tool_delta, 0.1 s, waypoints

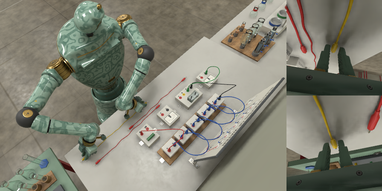R -447 1051 254, -41 82 -40, 69 -1 -72, 18. L -114 1053 572, 44 80 40, -68 1 73, 18. Base. Camera 1854, -9 85 51, 99 11 0

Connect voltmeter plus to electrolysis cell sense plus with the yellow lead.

R499500508500500500500 L501500506 B500499500
